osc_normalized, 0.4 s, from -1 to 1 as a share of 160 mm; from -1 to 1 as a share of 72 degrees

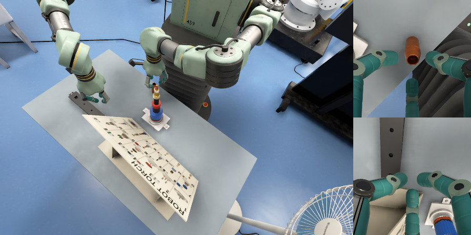R 514 -259 129, -1 0 -100, -80 60 0, 16, tips 0 -16 147, 14 8 146, -14 8 147. L 308 -114 93, -1 0 -100, -60 -80 0, 41, tips 0 28 146, 25 -14 146, -25 -14 146. Base. Camera 746 103 744, -43 -6 -90, -39 91 12

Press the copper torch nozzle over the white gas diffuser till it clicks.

[0.001, 0.011, 0.002, 0.000, 0.000, 0.000, 0.78, 0.000, 0.000, 0.000, 0.000, 0.000, 0.000, 0.000, 0.000, 0.000, 0.001, 0.008, -0.002, 0.000, 0.000, 0.000, 0.42, 0.000, 0.000, 0.000, 0.000, 0.000, 0.000, 0.000, 0.000, 0.000, 0.000, 0.000, 0.000]
